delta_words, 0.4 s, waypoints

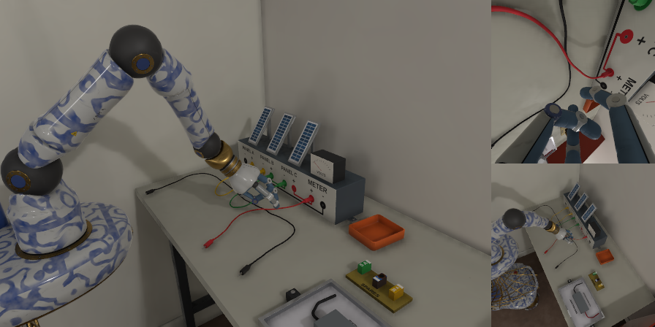R 39 509 885, 65 76 2, 76 -65 -1, 31, tips 0 28 102, 18 11 147, -18 10 146. Base. Camera 579, -3 40 92, 100 7 0

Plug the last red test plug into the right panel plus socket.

R left 52 down 2 near 17 tipnear 1 cw 35 tipleft 1t500500500i500500500m500500500
